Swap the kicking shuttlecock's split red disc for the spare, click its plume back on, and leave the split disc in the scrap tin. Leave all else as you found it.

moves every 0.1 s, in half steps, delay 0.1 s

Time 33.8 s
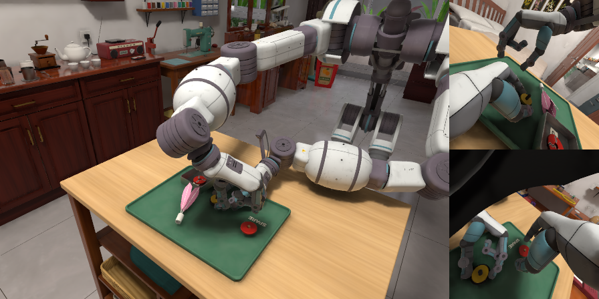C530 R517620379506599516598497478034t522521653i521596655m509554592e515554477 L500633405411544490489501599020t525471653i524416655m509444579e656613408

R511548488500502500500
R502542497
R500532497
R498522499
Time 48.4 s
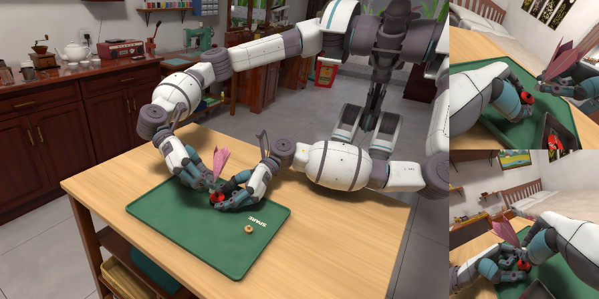C530 R496616401577562488495487401000t522544652i524574654m509556579e495570536 L500633405411544490489501599020t525471653i524416655m509444578e656613408

R509504509515522476500
R506508509514518478500
R505514506508512486500
R503524502
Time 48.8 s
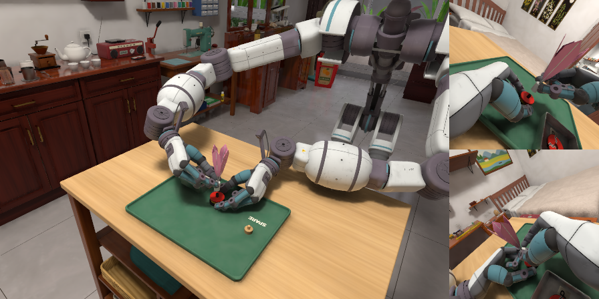C530 R498616403584551482480499402000t522544652i524574654m509556579e495572543 L500633405411544490489501599020t525471653i524416655m509444578e656613408

R500516500501502498500
hold
R498502499
hold
hold
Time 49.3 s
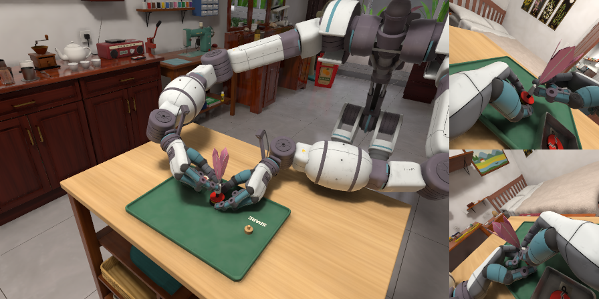C530 R498619404585550481478500402000t522544652i524574654m509556579e495573544 L500633405411544490489501599020t525471653i524416655m509444578e656613408

R497504498500500497500
R495504496500500493500e506516495
R495508496501500491500e509522494
R497512498e508522493
R498514499500500497500
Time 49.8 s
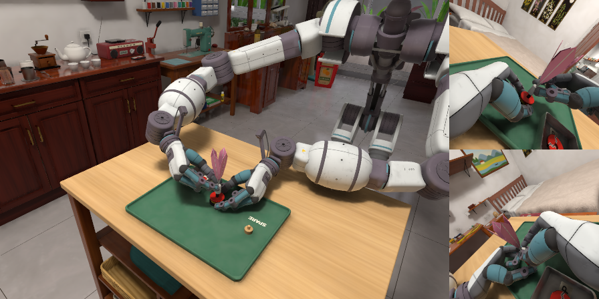C530 R498619403586547481478501403000t522544652i524574654m509556579e496576543 L500633405411544490489501599020t525471653i524416655m509444578e656613408

R498516499
hold
R498510499
hold
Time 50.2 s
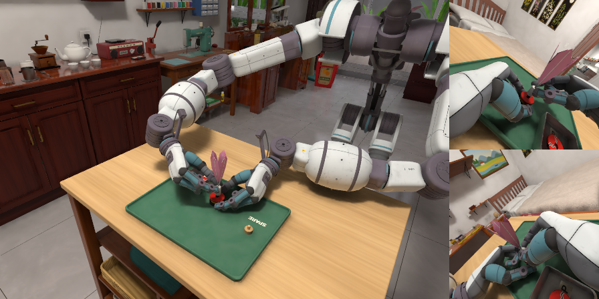C530 R498620403587545481478501402000t523544652i524574654m509556579e497578542 L500633405411544490489501599020t525471653i524416655m509444578e656613408

hold
R497504500
R497498500
R498492499
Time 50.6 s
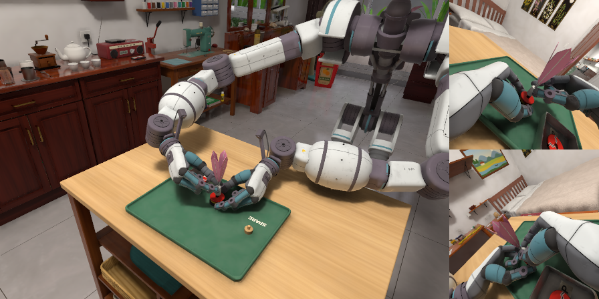C530 R498620403587545481478501402000t522544652i524574654m509556579e497578543 L500633405411544490489501599020t525471653i524416655m509444578e656613408

R498488499
hold
R498498499
hold
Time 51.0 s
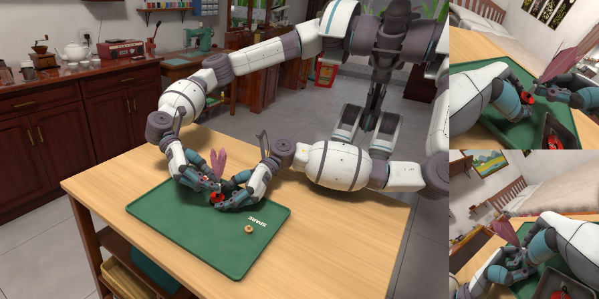C530 R498618403587546481478501403000t522544652i524574654m509556579e497577543 L500633405411544490489501599020t525471653i524416655m509444578e656613408

hold
R497508500501500498500
R498512503502500497500
R499518502
R498518499
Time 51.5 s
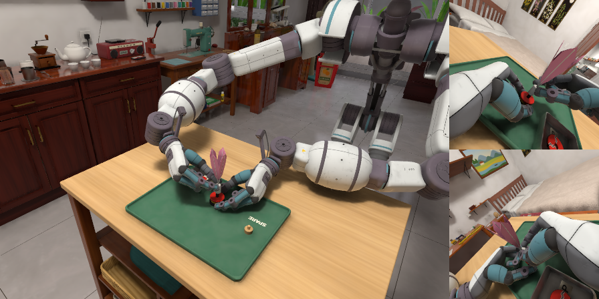C530 R498619404587545481478502403000t522544652i524574654m509556579e497577543 L500633405411544490489501599020t525471653i524416655m509444578e656613408

hold
hold
hold
R497502500
R497496500
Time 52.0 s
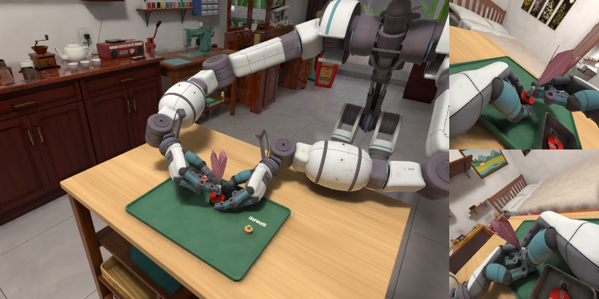C530 R498620404588545481478502402000t523544653i524574654m509556579e497578543 L500633405411544490489501599020t525471653i524416655m509444578e656613408

R498492499
R498488499
hold
hold
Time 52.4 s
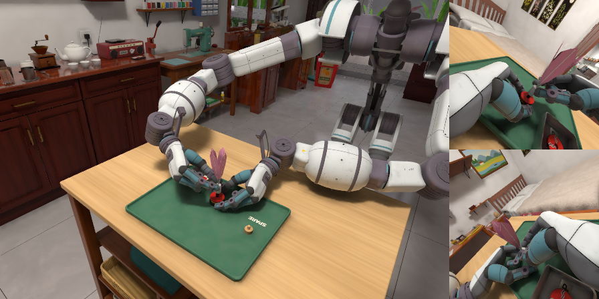C530 R498619404587545481478503403000t522544652i524574654m509556579e497577543 L500633405411544490489501599020t525471653i524416655m509444578e656613408

hold
R496508495
R493512492
R495516494
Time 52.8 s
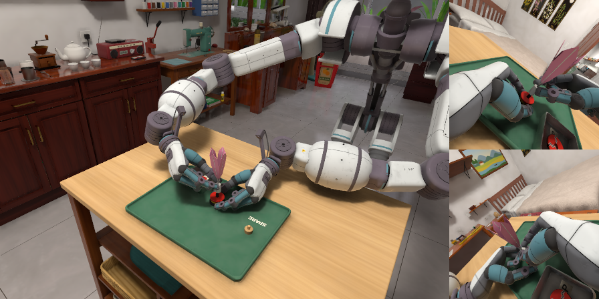C530 R498619404587545481478503403000t522544652i524574654m509556579e497577543 L500633405411544490489501599020t525471653i524416655m509444578e656613408

R497518498e500502493
Re500500497
R498508499500500500500
hold
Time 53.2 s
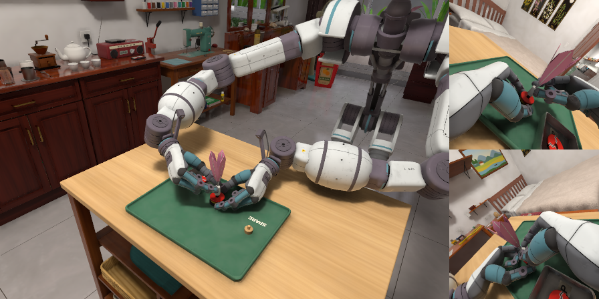C530 R497620403588544481478502403000t522544652i524574654m509556579e497578542 L500633405411544490489501599020t525471653i524416655m509444578e656613408

hold
R497502500
R497496500
R498490499
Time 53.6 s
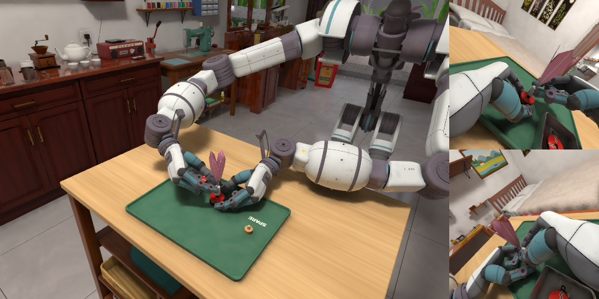C530 R497620403588544481478502402000t522544652i524574654m509556579e497578542 L500633405411544490489501599020t525471653i524416655m509444578e656613408

R500488497
R498492499
hold
hold
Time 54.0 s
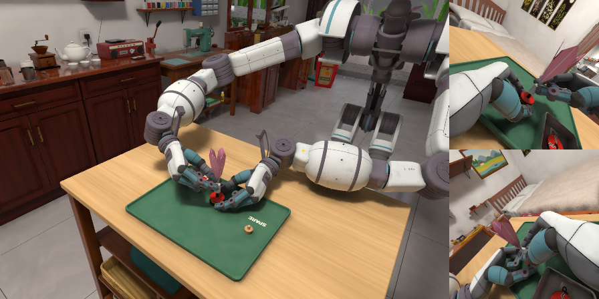C530 R498618403588545481478502403000t522544652i524574654m509556579e497577542 L500633405411544490489501599020t525471653i524416655m509444578e656613408

hold
R498506499499500502500
R499510502
R498514503499500502500
R497516500
R498516499
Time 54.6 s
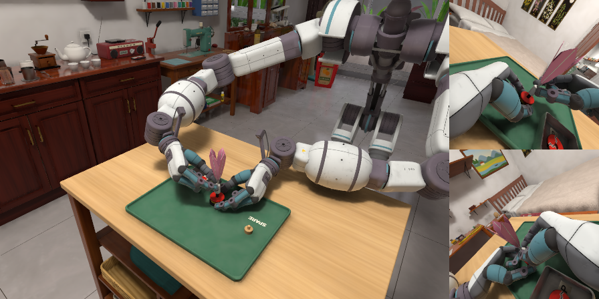C530 R497619404587545481478501402000t522544652i524574654m509556579e497578543 L500633405411544490489501599020t525471653i524416655m509444578e656613408

R498514499
hold
Rt500513496
hold
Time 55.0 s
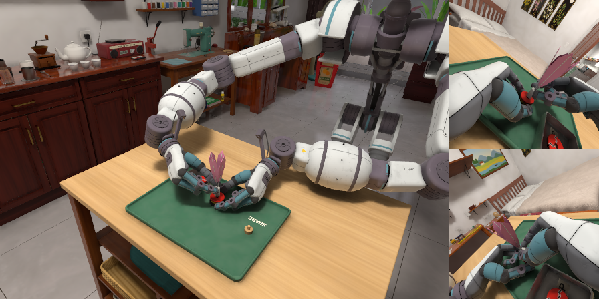C530 R497621404587545481478501402000t522544652i524574654m509556579e498579543 L500633405411544490489501599020t525471653i524416655m509444578e656613408

hold
R498508499t501507498i501493498
R498510499t501500500i500500501
Ri500501500
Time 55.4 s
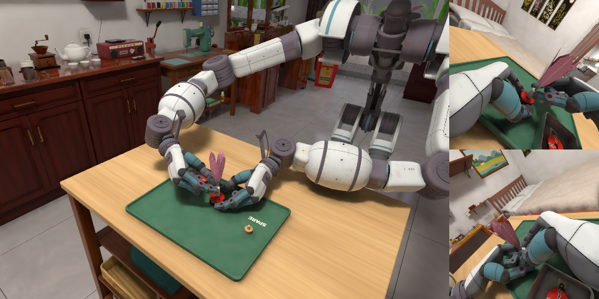C530 R497622404587546481478501402000t521544653i524574654m509556579e498579543 L500633405411544490489501599020t525471653i524416655m509444578e656613408

R498504496t500499500
Rt500499500i500500499
R498502499t500499500i500501500
Rt500496500i499504500
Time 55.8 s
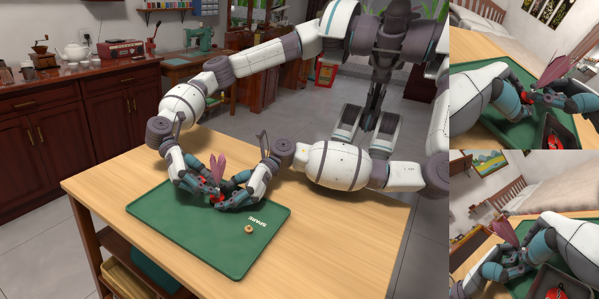C530 R497623404587545481478501402003t521542653i524576654m509556579e498579542 L500633405411544490489501599020t525471653i524416655m509444578e656613408

hold
R501504498499500502500t500495500m500500502
R502506497499500504500t500496500i500502500m500499506
R504506498500500507500m500497507e495488504
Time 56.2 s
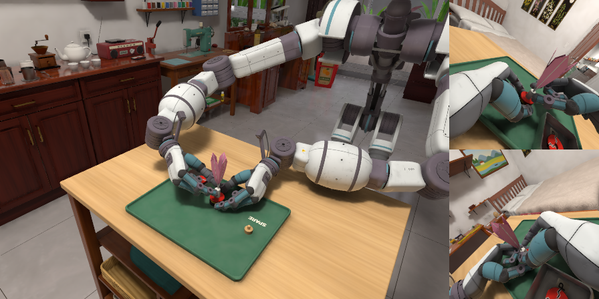C530 R497623404587546481478501402009t521538653i523579654m509556579e498579543 L500633405411544490489501599020t525471653i524416655m509444578e656613408

R504504498501500508500m500499508e494486505
Rt500499500m500501505
Rm500501505
hold
